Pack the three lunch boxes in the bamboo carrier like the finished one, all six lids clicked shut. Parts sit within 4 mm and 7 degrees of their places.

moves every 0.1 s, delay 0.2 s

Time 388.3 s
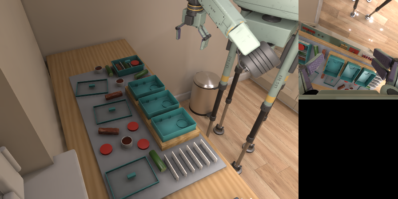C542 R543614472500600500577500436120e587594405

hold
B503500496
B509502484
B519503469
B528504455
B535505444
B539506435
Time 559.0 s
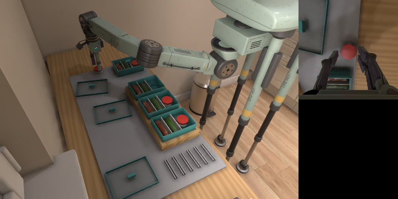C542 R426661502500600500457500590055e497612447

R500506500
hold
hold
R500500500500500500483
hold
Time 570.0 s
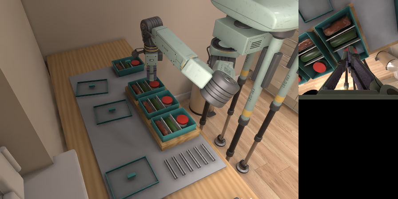C542 R499649455500600500509500600000e553610386

R495500498500518500500e500498501
R495500498500519500500e496504500
R495500497500518500500e498502500
R495500497500518500500e502495501
R495500497500518500500e500497501
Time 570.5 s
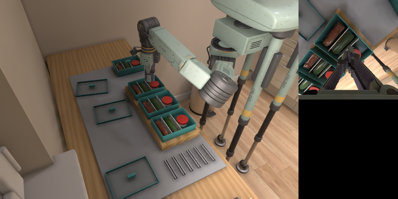C542 R496649454500600500545500589000e552609387

R494500498500519500500
R494500498500519500500
R495500498500518500500e499501500
R495500497500519501500e503493502
R495500497500518501500e501497501
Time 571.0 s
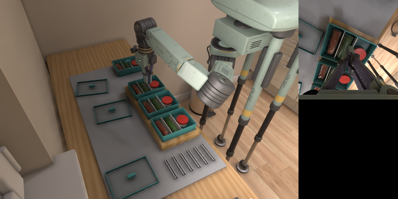C542 R493649453500600500571500571000e550610387

R495500498500517500500
R495502498500517500500
R497507499500513500500e498505499
R498511499500509500500e502500499
R499511499e504496500
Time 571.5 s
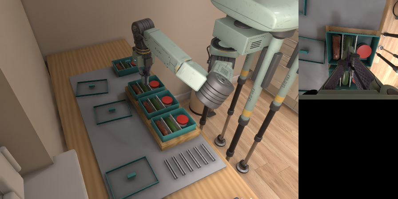C542 R491650452500600500589500546000e550611387

R499509499500502500500e505495500
R500508500
R500508500
R500507500
R500504500
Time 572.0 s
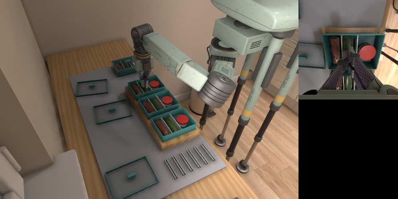C542 R490655451500600500591500542000e551610387

R500502500
R501502500
R502501501
R503501501
R503501501
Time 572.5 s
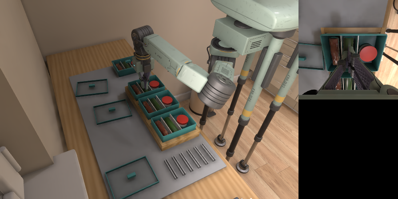C542 R491656452500600500591500542000e551611386

hold
R501498500
R500495500
R500495500
hold
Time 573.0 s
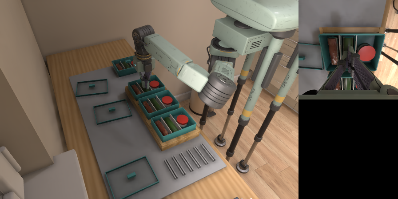C542 R491655452500600500591500542000e552610387

R500499500
hold
hold
R500496500
R500491500500499500524
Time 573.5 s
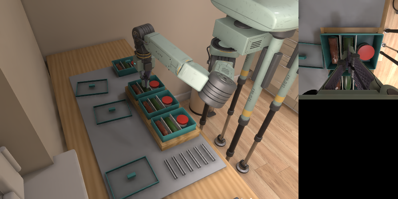C542 R491654452500600500591500542000e552610387

R499487501
R496486501500498500500
R489491502500494500500
R482496504500490500500
R475499506500486500500
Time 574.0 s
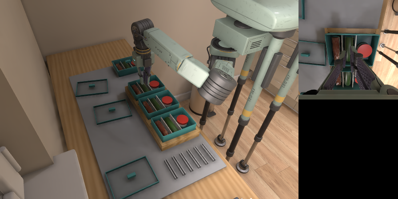C542 R488648452500600500587500548023e550606388

R471500507500484500500
R469501507500483500500
R468500507499482501500
R467500507499482501500
R468500507500482501500
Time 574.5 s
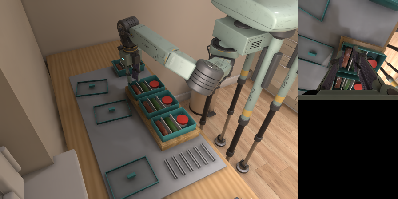C542 R472648456501600499569500572024e539601396

R468500508500482501500
R468500508500482501500e476504516
R467500508500482501500e473512515
R468501507500483501500e475509516
R468503507500483501500
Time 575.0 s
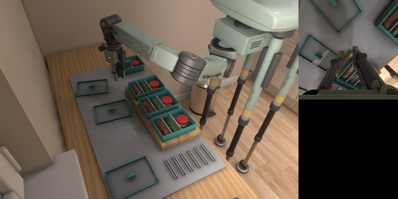C542 R457648460501600500544500590024e526602405

R468505507500482501500
R468509507500482501500
R468512507500482501500
R468514507500482501500
R469515507500483500500
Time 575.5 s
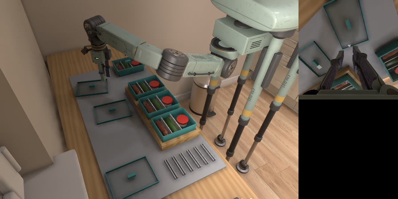C542 R439652464500600500512500599024e515604416

R471515507500484500500
R474513506499486501500
R481509504499490501500
R488505503500494501500
R495502501500497501500
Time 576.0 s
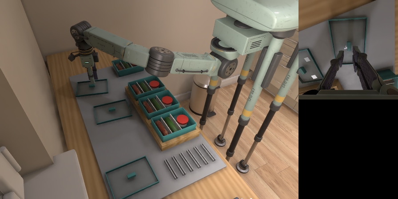C542 R425659467501600499484501599024e505609428

hold
hold
R500510499
R500519498
R500519498
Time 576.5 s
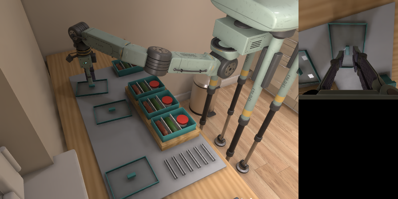C542 R424662467500600499483501598024e505610428

R500512499
R500505500
hold
hold
R500500500500499500482
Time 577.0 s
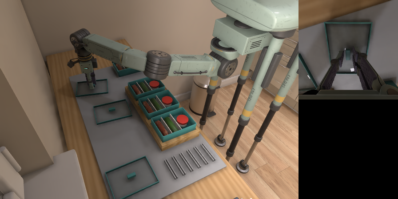C542 R424666467500600499483501598024e504612427

hold
hold
hold
hold
hold
